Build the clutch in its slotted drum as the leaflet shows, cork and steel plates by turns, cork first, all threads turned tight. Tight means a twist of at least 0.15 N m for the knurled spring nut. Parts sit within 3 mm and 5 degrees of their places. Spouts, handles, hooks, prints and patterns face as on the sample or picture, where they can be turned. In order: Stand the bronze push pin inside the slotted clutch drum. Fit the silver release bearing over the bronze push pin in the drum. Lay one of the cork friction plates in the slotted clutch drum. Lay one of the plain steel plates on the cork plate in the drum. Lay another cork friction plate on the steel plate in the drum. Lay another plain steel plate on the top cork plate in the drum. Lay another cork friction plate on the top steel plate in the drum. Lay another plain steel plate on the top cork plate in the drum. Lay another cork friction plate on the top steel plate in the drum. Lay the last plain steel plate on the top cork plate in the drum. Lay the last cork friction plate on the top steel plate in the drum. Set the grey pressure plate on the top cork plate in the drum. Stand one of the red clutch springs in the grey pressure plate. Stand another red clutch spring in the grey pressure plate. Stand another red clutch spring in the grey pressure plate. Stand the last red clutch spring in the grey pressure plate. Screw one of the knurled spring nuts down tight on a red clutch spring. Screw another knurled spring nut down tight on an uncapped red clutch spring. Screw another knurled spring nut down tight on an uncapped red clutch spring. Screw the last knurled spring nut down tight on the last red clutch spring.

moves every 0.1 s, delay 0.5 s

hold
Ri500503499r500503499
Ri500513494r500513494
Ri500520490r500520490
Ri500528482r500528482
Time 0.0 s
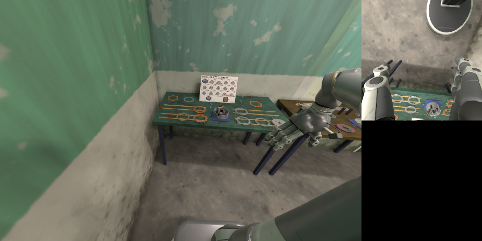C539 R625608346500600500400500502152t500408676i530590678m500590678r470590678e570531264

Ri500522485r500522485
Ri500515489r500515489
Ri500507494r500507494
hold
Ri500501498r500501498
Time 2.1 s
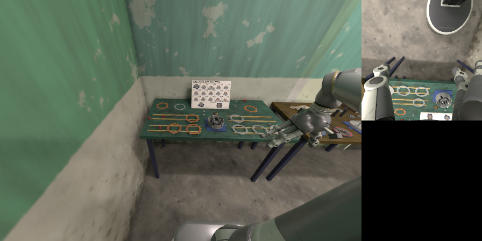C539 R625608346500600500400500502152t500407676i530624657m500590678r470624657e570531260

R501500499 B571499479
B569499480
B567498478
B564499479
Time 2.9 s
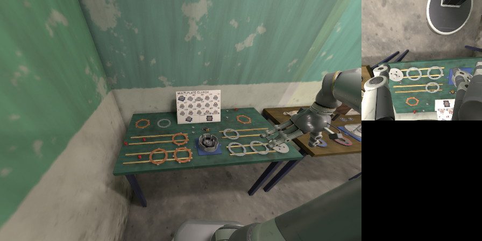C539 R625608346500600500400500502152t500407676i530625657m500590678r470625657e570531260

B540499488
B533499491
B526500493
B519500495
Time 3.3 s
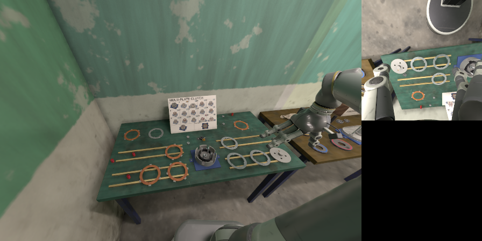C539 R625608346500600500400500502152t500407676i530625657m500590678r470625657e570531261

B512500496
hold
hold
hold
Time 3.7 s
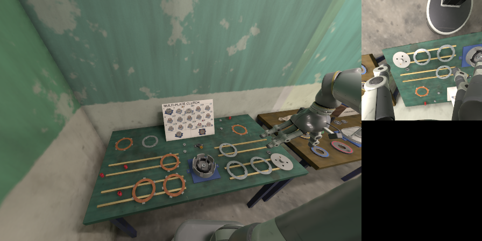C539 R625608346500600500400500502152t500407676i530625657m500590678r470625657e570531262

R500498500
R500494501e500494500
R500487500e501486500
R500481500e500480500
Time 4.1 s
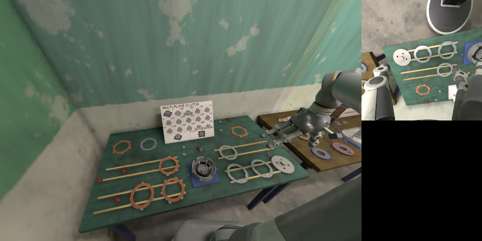C539 R625608346500600500400500502152t500407676i530625657m500590678r470625657e571531264

R500477500e499479500
R500473500e499479500
R500476499e500479500
R499480500e500479500
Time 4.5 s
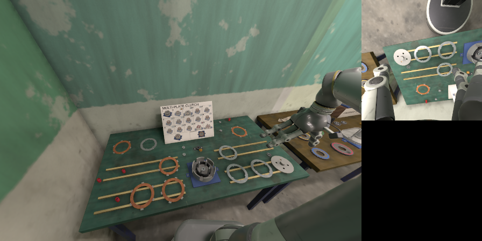C539 R625607346500600500400500502152t500407676i530625657m500590678r470625657e570532264

R499479501e500479501
R500478501e500479501
R500480500e500479500
R500480500e500479500
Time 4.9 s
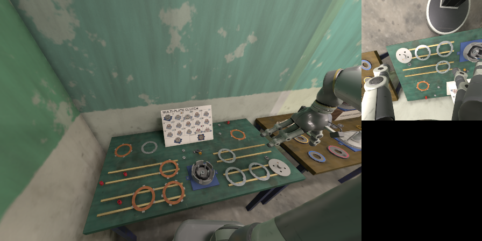C539 R625606346500600500400500502152t500407676i530625657m500590678r470625657e570532264

R500479500e500479500
R500479500e500479500
R500480500e501480500
R500482500e501480500
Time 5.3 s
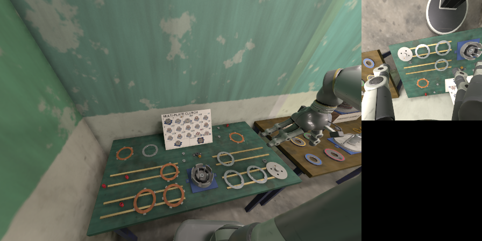C539 R625606346500600500400500502152t500407676i530625657m500590678r470625657e570532264

R500487500e501481499
Re501489500
R500499499
hold
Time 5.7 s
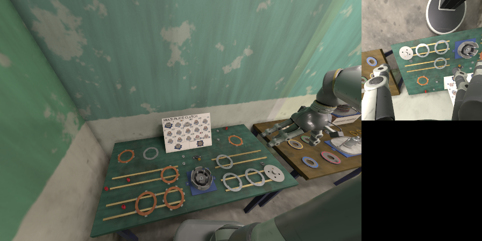C539 R625606346500600500400500502152t500407676i530625657m500590678r470625657e570532264

hold
hold
R494506503500499500500t500502500m500498500
R486513507500498500500t500511500m500489500
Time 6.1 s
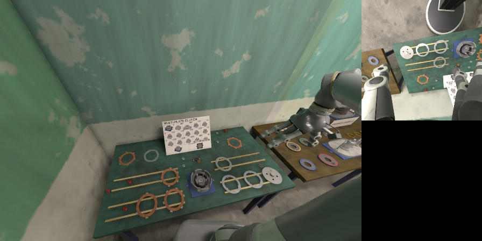C539 R624608346500600500400500502152t500407676i530625657m500590678r470625657e571531264

R476521512500498500500t500512500m500488500
R470528515500497500500t500511499m500489499
R466532516500496500500t500508499m500490499
R465533516500496500500t500507500m500489500
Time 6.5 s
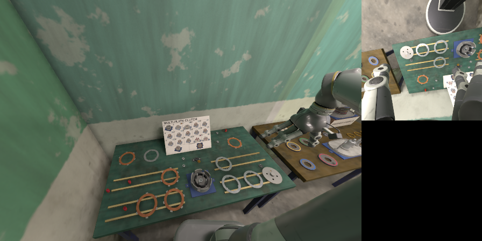C539 R624608346500600500400500502152t500407676i530625657m500590678r470625657e570531264

R465533517501496500500t500507500m500488500
R464534517501496500500t500507500m500488500e509504508
R465534517500496500500t500507500m500488500
R466534516500496501500t500508500m500488500
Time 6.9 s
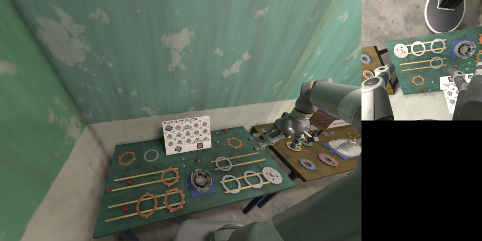C539 R613619351500600500400500498133t500420676i530625657m500576678r470625657e569531265

R465534517501495501500t500508499m500488500
R465533517501496500500t500509499m500488500
R465533517501496500500t500509500m500488500
R464534517501496500500t500509500m500488500
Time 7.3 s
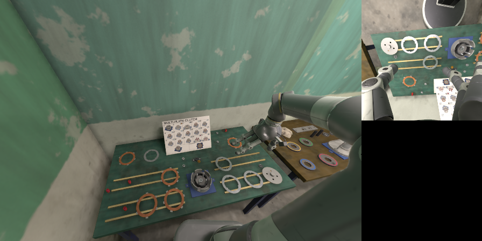C539 R598634359500600499400500492111t500428676i530625657m500562678r470625657e571532269

R465534516501496500500t500510500m500488500
R465533516500496500500t500510500m500488500
R465533517500496500500t500510500m500488500
R465534517501496501500t500512500m500488500
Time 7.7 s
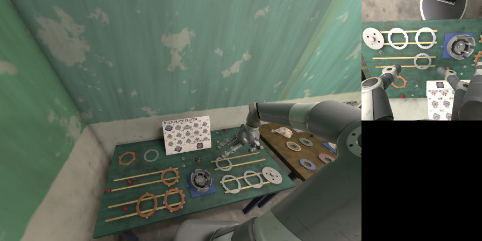C539 R582649366500600499401500486088t500437676i530625657m500548678r470625657e577536277

R465534516501495501500t500512500m500489500e504520533
R465533516501495500500t500512500m500495500e501521535
R465533517501496500500t500512500m500496500
R465533517501496500500t500512500
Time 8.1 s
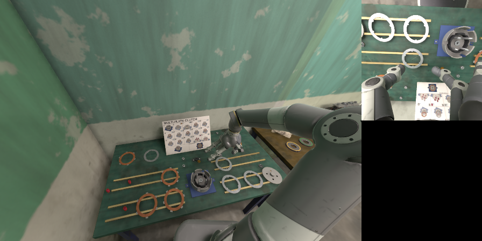C539 R567664373501600499402500480063t500447676i530625657m500534678r470625657e580541290

R468532516501496500500t500512500
R470529514501497500500t500505500m500499500
R475523512501498500500t500507498i500497502m500487496r500497502
R481518509501498500500t500503500i500500499m500499500r500500499
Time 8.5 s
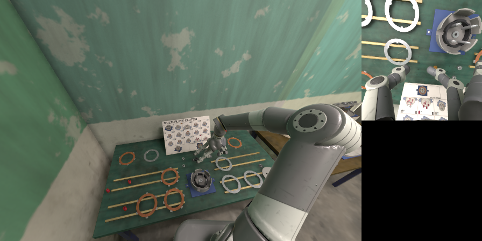C539 R551680380500600499404500473040t500460676i530625657m500523678r470625657e581550306

R488512506501498500500t500505500i500501499m500502500r500501499
R493507503t500501500m500505501
R497502502t500509497i500498502m500487495r500498502
Rt500502500i500500501m500501500r500500501
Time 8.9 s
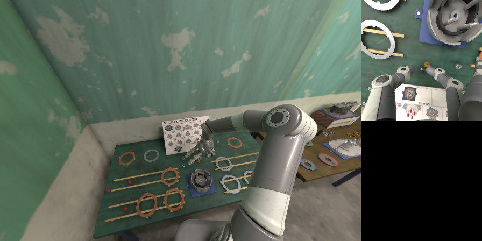C539 R537693387501600499405500468027t500471676i530624657m500521678r470624657e577560321

R500500500
Rm500509503
hold
hold
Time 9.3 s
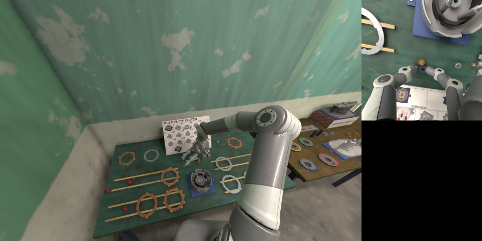C539 R532698389501600500406501466022t500475675i530625656m500520677r470625656e574564327

hold
hold
hold
hold
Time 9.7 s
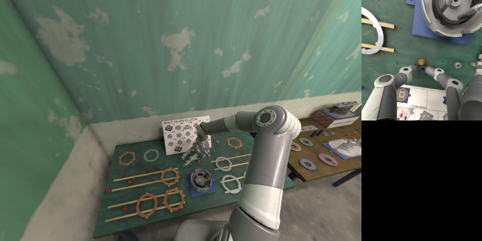C539 R532698390501600500406501466020t500477675i530625657m500520678r470625657e574565328

R500499501
hold
R500500500
hold
R500501499
R500508499
R499515499499500501500
R499518500
R500516500
R500512499
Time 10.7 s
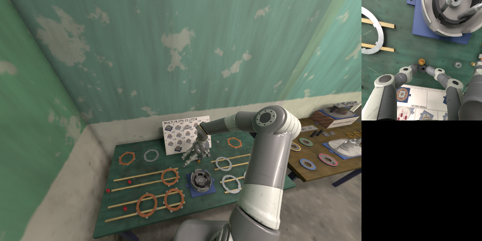C539 R532698390501600500406501466021t500476676i530625657m500521678r470625657e574565328

R500507500e503505502
R501503500
hold
hold
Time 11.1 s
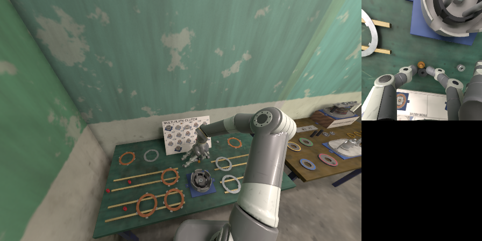C539 R532704389500600499406499467021t500476676i530625657m500521678r470625657e574568330

hold
Rt500504500m500495500
hold
Rt500504500m500495500
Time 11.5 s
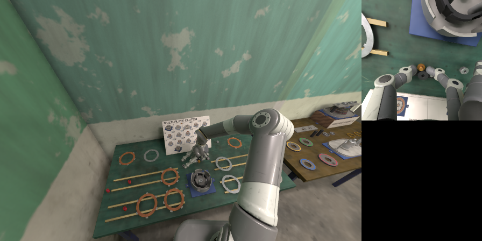C539 R532707389500600499406499467021t500476676i530625657m500521678r470625657e574570332

Rt500504500m500495500
Rt500504500m500495500
Rt500504500m500495500
Rt500501500m500497499
Rt500503498i500496503m500493496r500496503
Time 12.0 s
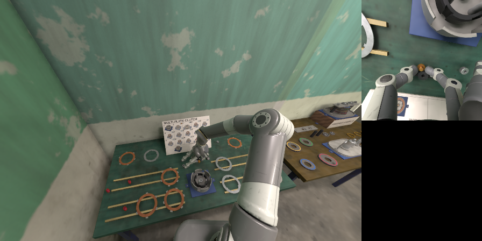C539 R532707389500600499406499466015t500479676i530625657m500518678r470625657e574570332

Ri500494505r500494505
Rt500506498i500493506m500492497r500493506
Ri500492506r500492506
Rt500507498i500492506m500492498r500492506
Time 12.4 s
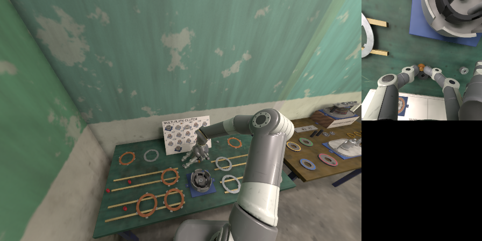C539 R532707389500600499406499466009t500482676i530625657m500514679r470625657e574570332

R500498500t500507498i500492506m500490497r500492506
R499493500t500508497i500492505m500489496r500492505
R498485496t500508497i500492505m500488495r500492505
R497476490t500506498i500493504m500491497r500493504
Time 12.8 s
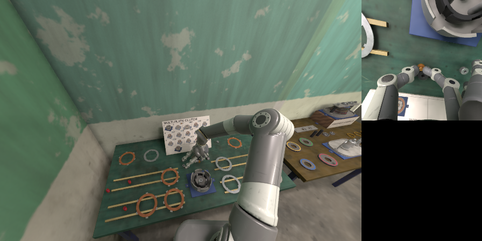C539 R532707389500600499406499466006t500483675i530619662m500512677r470619662e574570332

R494471481500502501500t500504499i500493504m500495498r500493504
R490469469500503502500
R488469460499504502500m500494498
R490471456499504502500t500506498i500497501m500492497r500497501e501470466
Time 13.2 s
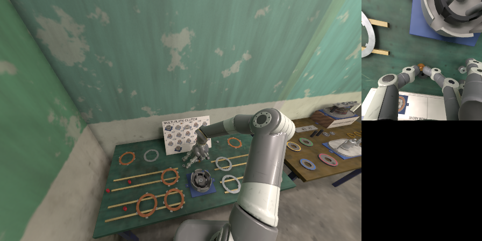C539 R532704389500600499406499466005t500483675i530607670m500512678r470607670e574568330

R495476455499504502500t500507497i500496502m500491496r500496502
R502482456498504503500i500496502m500489496r500496502
R506488460498504503500t500508497i500497502m500488495r500497502
R508493467499503502500t500509496i500497501m500486494r500497501
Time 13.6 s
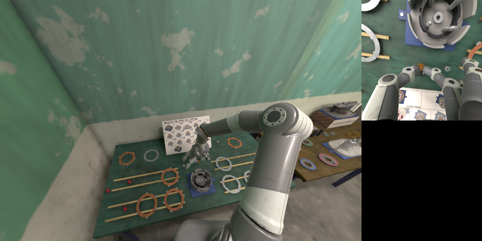C539 R528692379498600500405498469006t500483676i530601673m500513678r470601673e574559322

R508497476499502501500
R506499485498502501500
R504500493t500506498m500491497
Rt500503499i500501500m500494498r500501500
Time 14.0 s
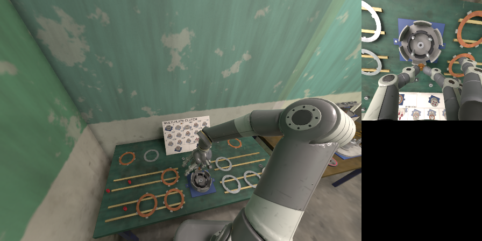C539 R527683359495600499403495475005t500484675i530597675m500512678r470597675e574546306

Ri500504498r500504498
R500500500i500505498r500505498
Ri500505497r500505497
hold
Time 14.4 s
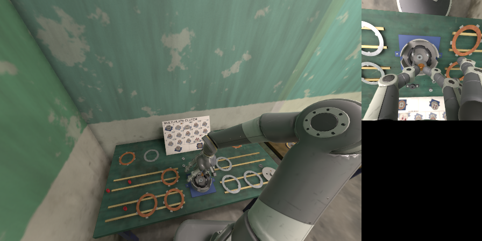C539 R530682350493600498403493479005t500484675i530595676m500512678r470595676e575541296

hold
Ri500502499r500502499
hold
hold
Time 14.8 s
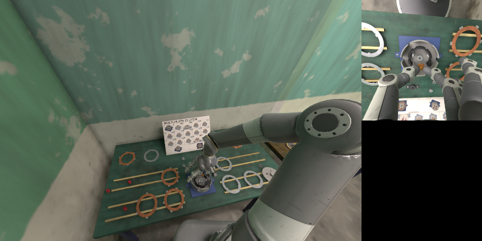C539 R531682350493600498403493479006t500483676i530598675m500513678r470598675e575541296

R500510500
R500521500501500500500
R500527500501500501500t500505498
R500528500t500506498i500498501m500492497r500498501
R500522499i500496502m500490496r500496502
R499515500t500508497i500495503m500489495r500495503
